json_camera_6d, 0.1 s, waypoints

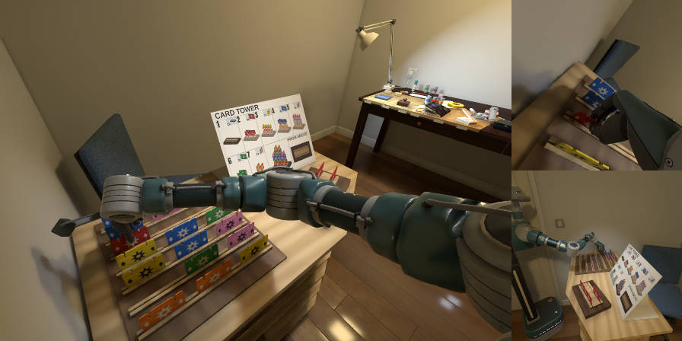R -327 171 599, -2 82 57, -64 -45 63, 0, tips 15 39 124, 23 52 125, 6 52 125, -10 41 64, -21 39 57. Base. Camera 544, 2 -83 -56
{"arm": {"position": [-0.327, 0.171, 0.599], "rotation": [-0.771, 0.349, -0.532, -0.636, -0.446, 0.630], "gripper": 0.000, "thumb": [0.015, 0.039, 0.124], "index": [0.023, 0.052, 0.125], "middle": [0.006, 0.052, 0.125], "ring": [-0.010, 0.041, 0.064], "little": [-0.021, 0.039, 0.057]}, "base": [0.000, 0.000, 0.000]}

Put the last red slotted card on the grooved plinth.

{"arm": {"position": [-0.327, 0.171, 0.599], "rotation": [-0.772, 0.348, -0.532, -0.636, -0.447, 0.629], "gripper": 0.000, "thumb": [0.016, 0.051, 0.120], "index": [0.022, 0.046, 0.123], "middle": [0.005, 0.046, 0.122], "ring": [-0.010, 0.041, 0.063], "little": [-0.021, 0.039, 0.056]}, "base": [0.000, 0.000, 0.000]}
